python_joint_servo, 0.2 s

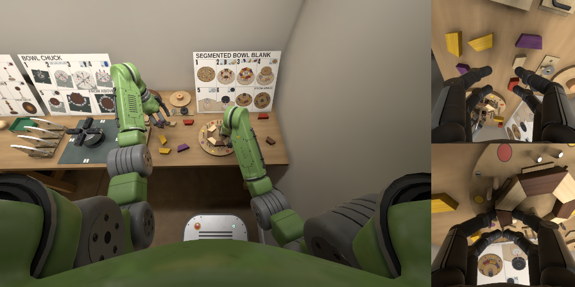R joints -20 -13 48 81 133 116 77, 536 -75 49, 39 -2 -92, 14 99 4, 24, tips 19 -18 147, 18 23 148, -18 7 144, -18 -10 144. L joints 13 10 63 36 139 144 -52, 573 245 101, 1 -26 -97, 98 20 -4, 36, tips 18 26 146, 18 -26 146, -18 -26 146, -18 26 147. Torso joints 674. Base. Head 0 60. Camera 100 1 704, 49 0 -87, 0 -100 0
right.servo_j([-0.344, -0.230, 0.839, 1.416, 2.316, 2.021, 1.346])
right.gripper.move(0.024)
right.move_thumb(0.019, -0.018, 0.147)
right.move_index(0.018, 0.023, 0.148)
right.move_middle(-0.018, 0.007, 0.144)
right.move_ring(-0.018, -0.010, 0.144)
left.servo_j([0.224, 0.170, 1.103, 0.632, 2.421, 2.512, -0.915])
left.gripper.move(0.036)
left.move_thumb(0.018, 0.026, 0.146)
left.move_index(0.018, -0.026, 0.146)
left.move_middle(-0.018, -0.026, 0.146)
left.move_ring(-0.018, 0.026, 0.147)
torso.move(0.674)
base.move(0.000, 0.000, 0.000)
head.move(0.000, 1.052)

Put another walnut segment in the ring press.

right.servo_j([-0.343, -0.233, 0.854, 1.420, 2.305, 2.041, 1.330])
right.gripper.move(0.031)
right.move_thumb(0.019, -0.022, 0.146)
right.move_index(0.018, 0.025, 0.147)
right.move_middle(-0.018, 0.018, 0.146)
right.move_ring(-0.018, -0.018, 0.146)
left.servo_j([0.246, 0.352, 0.830, 0.643, 2.657, 2.346, -0.784])
